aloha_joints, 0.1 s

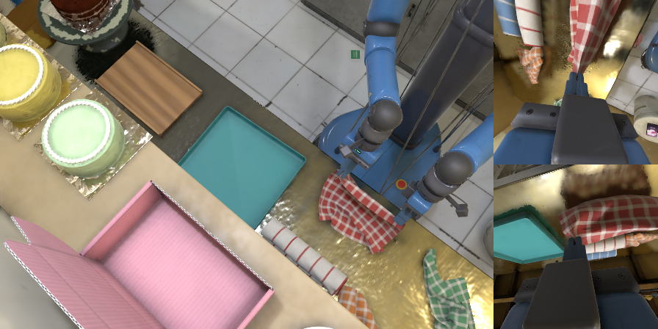R joints -36 -2 113 -16 -87 -147, 455 -18 956, 47 0 -88, 0 100 0, 2. L joints -8 -12 122 -4 -81 -82, 455 176 951, 47 0 -88, -88 0 -47, 2. Torso joints 776. Base. Camera 863 78 2078, -20 -26 -94, -69 73 -5
[-0.144, -0.211, 2.121, -0.064, -1.420, -1.434, 0.02, -0.631, -0.035, 1.967, -0.282, -1.525, -2.560, 0.02, 0.776, 0.000, 0.000, 0.000]

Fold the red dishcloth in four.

[-0.149, -0.225, 2.120, -0.069, -1.410, -1.430, 0.02, -0.637, -0.047, 1.968, -0.279, -1.520, -2.551, 0.02, 0.776, 0.000, 0.000, 0.000]
